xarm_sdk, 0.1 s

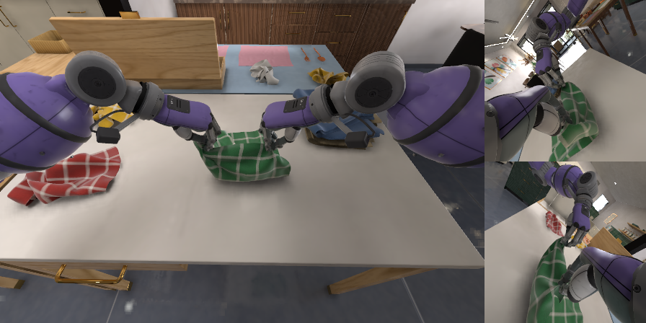R 492 -71 937, 20 8 -98, 28 95 13, 0, tips 15 42 123, 22 53 126, 3 48 124, -12 47 121. L 492 88 938, 20 -10 -97, -14 98 -13, 0, tips 13 -61 115, 22 -51 123, 3 -55 124, -13 -51 122. Base. Head 0 50. Camera 180 0 1249, 64 0 -77, 0 -100 0
right.set_servo_cartesian([492.4, -71.2, 937.0, 172.2, 9.4, 162.5])
right.set_gripper_position(0)
right.move_thumb(15.3, 42.3, 123.0)
right.move_index(21.5, 52.8, 126.4)
right.move_middle(2.7, 48.0, 124.1)
right.move_ring(-12.4, 46.6, 121.3)
left.set_servo_cartesian([491.6, 87.6, 937.5, -172.4, 10.5, -170.4])
left.set_gripper_position(0)
left.move_thumb(13.2, -61.2, 114.9)
left.move_index(21.6, -50.6, 123.2)
left.move_middle(3.3, -55.2, 124.5)
left.move_ring(-12.7, -50.9, 122.0)
base.move(0.0, 0.0, 0.0)
head.move(-0.1, 50.0)

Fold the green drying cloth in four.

right.set_servo_cartesian([474.3, -70.9, 918.8, 173.4, 9.3, 164.5])
right.move_thumb(20.1, 74.9, 104.8)
right.move_index(18.5, 26.2, 113.2)
right.move_middle(4.8, 39.1, 119.4)
left.set_servo_cartesian([473.3, 87.8, 919.0, -173.5, 9.6, -171.6])
left.move_thumb(19.5, -72.3, 107.4)
left.move_index(19.7, -36.1, 115.3)
left.move_middle(4.6, -46.0, 120.3)
left.move_ring(-12.7, -50.8, 122.0)
head.move(0.0, 49.8)
